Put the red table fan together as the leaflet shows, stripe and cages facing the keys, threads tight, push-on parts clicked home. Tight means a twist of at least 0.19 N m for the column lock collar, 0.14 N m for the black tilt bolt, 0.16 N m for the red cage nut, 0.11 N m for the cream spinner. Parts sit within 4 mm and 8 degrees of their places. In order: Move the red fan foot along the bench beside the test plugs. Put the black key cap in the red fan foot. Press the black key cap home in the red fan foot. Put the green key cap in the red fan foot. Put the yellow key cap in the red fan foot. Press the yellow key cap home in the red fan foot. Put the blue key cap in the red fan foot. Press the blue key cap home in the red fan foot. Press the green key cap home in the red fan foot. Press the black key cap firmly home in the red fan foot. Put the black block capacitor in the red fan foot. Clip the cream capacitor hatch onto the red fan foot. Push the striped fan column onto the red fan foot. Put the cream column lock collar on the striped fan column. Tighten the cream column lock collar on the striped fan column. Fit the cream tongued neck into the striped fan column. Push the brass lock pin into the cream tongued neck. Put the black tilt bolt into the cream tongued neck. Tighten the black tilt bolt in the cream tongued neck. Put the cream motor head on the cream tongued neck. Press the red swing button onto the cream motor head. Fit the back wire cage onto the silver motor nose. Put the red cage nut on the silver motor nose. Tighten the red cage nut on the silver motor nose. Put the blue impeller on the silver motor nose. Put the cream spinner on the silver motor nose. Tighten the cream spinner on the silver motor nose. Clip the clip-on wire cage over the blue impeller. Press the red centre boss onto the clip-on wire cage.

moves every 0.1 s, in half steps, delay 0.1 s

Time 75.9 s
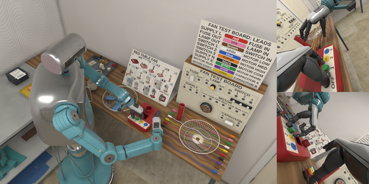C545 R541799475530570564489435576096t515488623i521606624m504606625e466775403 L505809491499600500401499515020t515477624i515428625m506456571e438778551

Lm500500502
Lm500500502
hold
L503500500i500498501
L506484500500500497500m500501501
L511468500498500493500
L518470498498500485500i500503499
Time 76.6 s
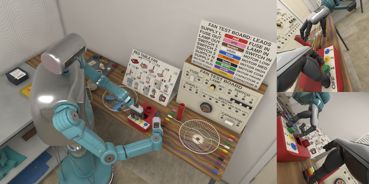C545 R541799475530570564489435576096t515488623i521606624m504606625e466775403 L506807491501600500401501515021t515477624i515425626m506456574e439778551

L524486498499500480500
L520502499498500485500
L511510500498500490500i500501500
L506516500
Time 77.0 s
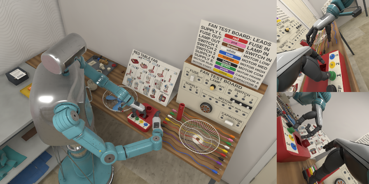C545 R541799475530570564489435576096t515488623i521606624m504606625e466775403 L511805491512599498402512515020t515478624i515428625m506457574e438778552

L501524501
hold
L501524501501500501500t502497501
L501524501
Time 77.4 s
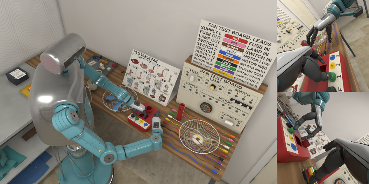C545 R540799475530570564489435576096t515488623i521606624m504606625e466775403 L511805490513599498402513515021t514479624i515429625m506457574e438778552

hold
L500522503
L501512501t503497500e497498506
L501500499500500500500t503497500
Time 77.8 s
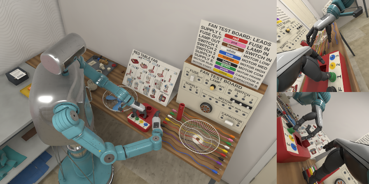C545 R540799475530570564489435576096t515488623i521606624m504606625e466775403 L511804490512599498402512515020t514478625i515429625m506457574e439777552

L493498499500500506500t503497500
L482498502502500510500
L473502505502500513500t499500500
L475510507502500515500t499501500
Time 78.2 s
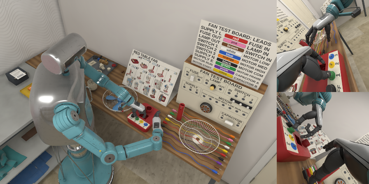C545 R541799475530570564489435576096t515488623i521606624m504606625e466775403 L509804491506600499401506515018t517475625i515429625m506457574e439777552

L485518505
L496520502502500504500t499501500
L499516499
L499508499
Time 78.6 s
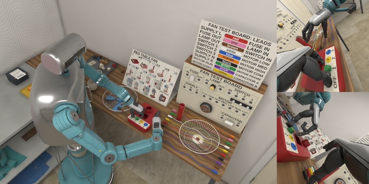C545 R541799475530570564489435576096t515488623i521606624m504606625e466775403 L506808492500600500401500515019t516477625i515429625m506457574e438778552

hold
hold
hold
Lt500494500i500505500
hold
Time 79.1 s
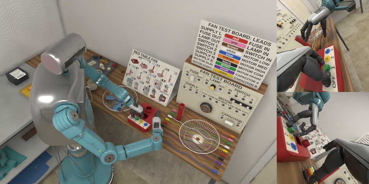C545 R541799475530570564489435576096t515488623i521606624m504606625e466775403 L505808491500600500401500515017t515475625i515430625m506457574e438778552

Lt500495500i500505500
Lt500495500i500505500
Lt500496500i500505500
Lt500501500i500505500
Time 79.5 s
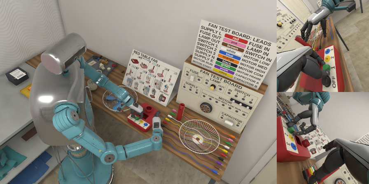C545 R541799475530570564489435576096t515488623i521606624m504606625e466775403 L505808492500600500401500515009t515470625i515436626m506457574e438778552

Lt500497499i500502499
Lt500493498i500505498m500500499
L500502500t501491498i501506498m500500497
hold
Lt500492498m500500497
Lt500493498m500500497
Lm500500497
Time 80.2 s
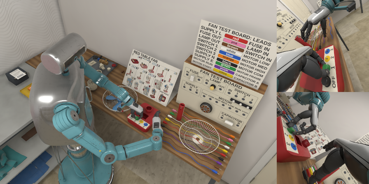C545 R541799475530570564489435576096t515488623i521606624m504606625e466775403 L505809492500600500401500515007t515469624i516437625m506457570e438778552

hold
Lm500500497
L500498500
L500496500
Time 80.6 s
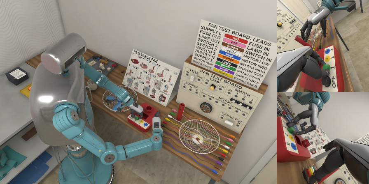C545 R541799475530570564489435576096t515488623i521606624m504606625e466775403 L505809492500600500401500515008t515469624i516437625m506457566e438778552

L501496499m500499498
L501496499
hold
hold
L500496500
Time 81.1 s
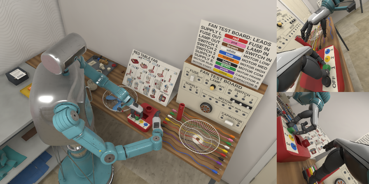C545 R541799475530570564489435576096t515488623i521606624m504606625e466775403 L505808491500600500401500515008t515470625i515436625m506456565e438778552

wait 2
L500498500t500494499i500504499
L500500500t500498500i500501500
Lt500501500i500499500
Lt500501500i500499500
Lt500502500i500498500
Lt500502500i500497500
Lt500506500i500495500m500500502
Lm500499503
Li500497500m500500506
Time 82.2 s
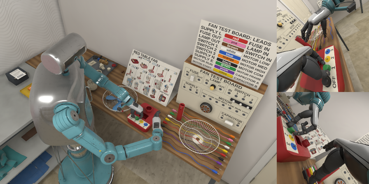C545 R541799475530570564489435576096t515488623i521606624m504606625e466775403 L505808491500600500401500515016t515475625i515431625m506456566e438778552

Lm500500506
L500496500i500499500m500500503
L501472501t500501500i500499500m500500502
L502444504m500500502
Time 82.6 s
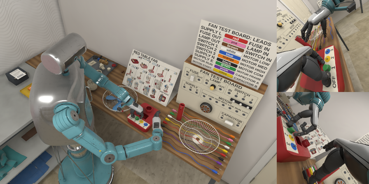C545 R541799475530570564489435576096t515488623i521606624m504606625e466775403 L505807492500600500401500515020t515477625i515429625m506455571e439777552

L499436516
L501440534499500501500
L497444565495504506500m500501501
L493446591492510512500e492468580
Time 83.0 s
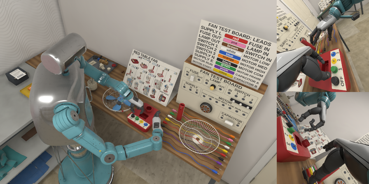C545 R541799475530570564489435576096t515488623i521606624m504606625e466775403 L505794497499600499401500516021t515478625i515428625m507456573e441774557

L483454610489510515500
L475460619489508515500
L467470622492506514500
L460478621495502514500
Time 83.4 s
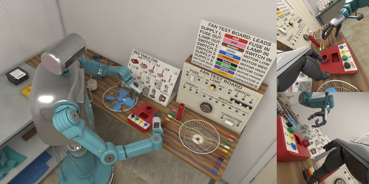C545 R541799475530570564489435576096t515488623i521606624m504606625e466775403 L501784520490599492403492523020t515478625i515428625m507457574e433766577

L453484619496496513500
L447490617498492511500
L440494613500490511500
L435496609502486510500
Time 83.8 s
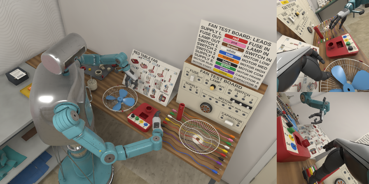C545 R541799475530570564489435576096t515488623i521606624m504606625e466775403 L490781546482598489403484520020t515478625i515428625m507457574e415756593

L432502606502482507500e394440547
L431504602503480506500e396470519
L428506596506478505500e403508490
L423510595507474504500e405528473
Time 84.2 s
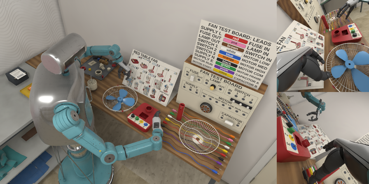C545 R541799475530570564489435576096t515488623i521606624m504606625e466775403 L475781568479597488402480507020t515478625i515428625m507457574e393750597

L418514596509470502500e406532460
L413516594509468502500e410534450
L408520592510464501500
L405524589510460501500
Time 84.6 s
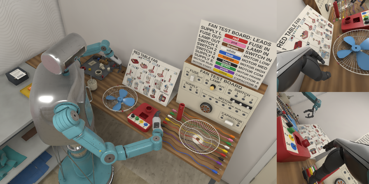C545 R541799475530570564489435576096t515488623i521606624m504606625e466775403 L457784588481597488403479484020t515478625i515428625m507457574e373757587

L403526588511458500500
L403528585513456498500
L400532579511452497500
L398536575511450497500
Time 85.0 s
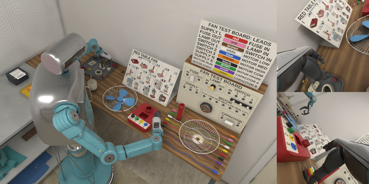C545 R541799475530570564489435576096t515488623i521606624m504606625e466775403 L437789607487599491413484454020t515478625i515428625m507457574e359762572

L395540572513448495500
L397544568512446492500
L402548559511446491500
L413550550511448491500
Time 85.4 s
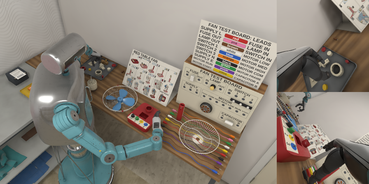C545 R541799475530570564489435576096t515488623i521606624m504606625e466775403 L416796622495600495436493423020t515478625i515428625m507457574e352767556

L432550535508462494500
L456546522504478496500
L476536511501490499500
L489522503
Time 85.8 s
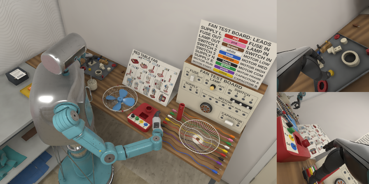C545 R541799475530570564489435576096t515488623i521606624m504606625e466775403 L403805630500600500455500411020t515478625i515428625m507457574e353770549

L494510500500498500500
L499504499500498500500
L500502500
hold
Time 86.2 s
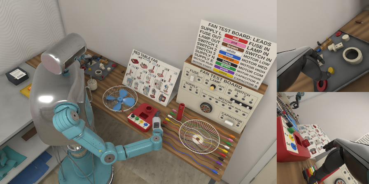C545 R541799475530570564489435576096t515488623i521606624m504606625e466775403 L402807630500600500457500410020t515478625i515428625m507457574e353771548

hold
L500522500
L500542500
L501544501
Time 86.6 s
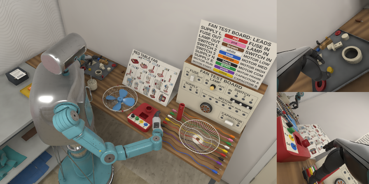C545 R541799475530570564489435576096t515488623i521606624m504606625e466775403 L402812630500600500457500410020t515478625i515428625m507457574e354772547

L503536500
L501522499
hold
hold
